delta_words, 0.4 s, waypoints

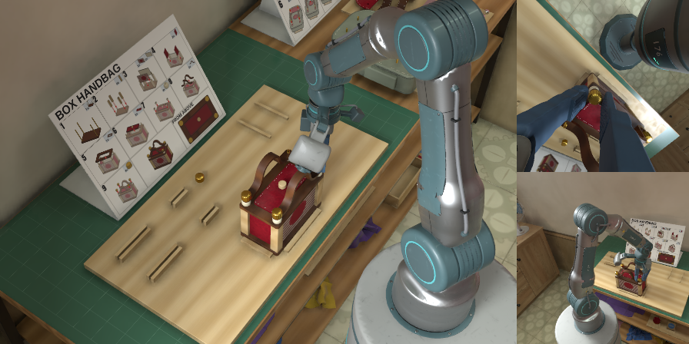R 129 1231 1061, -3 99 -15, -14 -15 -98, 25. Camera 1404, 0 76 65, 100 0 0

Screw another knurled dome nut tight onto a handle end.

R right 11 down 1 away 4 ccw 53 tipright 1
